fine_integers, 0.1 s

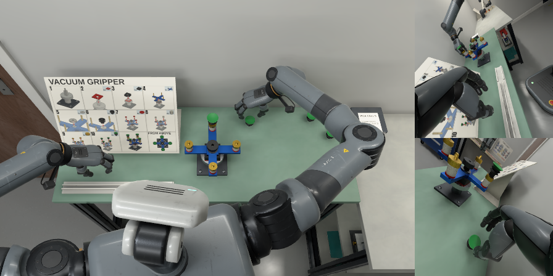R 531 -363 76, 1 1 -100, 26 97 1, 48, tips 17 15 123, 26 79 125, 6 79 125, -13 40 67. L 416 184 152, -1 0 -100, -9 100 0, 36, tips 17 -20 124, 26 -72 124, 6 -73 124, -13 -41 67. Camera -40 -46 1141, 43 -12 -89, -25 -97 0
53115,-36274,7614,4066,31097,139,4790,1683,1455,12309,2645,7876,12461,560,7915,12467,-1312,4038,6660,41580,18420,15203,1483,-31274,-6,3555,1719,-2044,12397,2584,-7229,12442,560,-7270,12449,-1313,-4050,6652

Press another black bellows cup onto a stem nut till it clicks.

53115,-36387,5697,4068,31029,6,4790,1690,1433,12309,2619,7897,12462,560,7879,12462,-1314,4038,6670,41532,18457,15231,1481,-31273,1,3547,1715,-1995,12399,2603,-7223,12445,560,-7338,12444,-1326,-4067,6623
